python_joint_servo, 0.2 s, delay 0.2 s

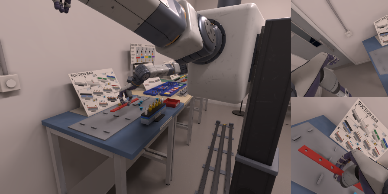R joints 67 23 -86 100 33 -74 71, 559 2 950, 1 0 -100, 98 19 1, 17, tips 15 31 124, 24 62 125, 7 62 125, -10 43 56, -22 42 51. L joints 157 73 -101 122 98 -115 70, 354 353 1378, 0 0 -100, -88 -48 0, 96, tips 15 12 123, 21 -106 124, 4 -106 125, -13 -107 122, -28 -104 102. Torso joints 783. Base. Camera -115 624 1257, 62 -74 -28, -77 -64 1
right.servo_j([1.164, 0.403, -1.497, 1.751, 0.569, -1.298, 1.239])
right.gripper.move(0.017)
right.move_thumb(0.015, 0.031, 0.124)
right.move_index(0.024, 0.062, 0.125)
right.move_middle(0.007, 0.062, 0.125)
right.move_ring(-0.010, 0.043, 0.056)
right.move_little(-0.022, 0.042, 0.051)
left.servo_j([2.747, 1.273, -1.767, 2.131, 1.713, -2.008, 1.226])
left.gripper.move(0.096)
left.move_thumb(0.015, 0.012, 0.123)
left.move_index(0.021, -0.106, 0.124)
left.move_middle(0.004, -0.106, 0.125)
left.move_ring(-0.013, -0.107, 0.122)
left.move_little(-0.028, -0.104, 0.102)
torso.move(0.783)
base.move(0.000, 0.000, 0.000)

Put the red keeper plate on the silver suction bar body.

right.servo_j([1.154, 0.669, -1.478, 2.119, 0.585, -1.392, 1.287])
right.gripper.move(0.002)
right.move_thumb(0.017, 0.050, 0.117)
right.move_index(0.022, 0.053, 0.122)
right.move_middle(0.006, 0.054, 0.121)
right.move_ring(-0.011, 0.043, 0.055)
left.servo_j([2.748, 1.272, -1.766, 2.130, 1.713, -2.010, 1.225])
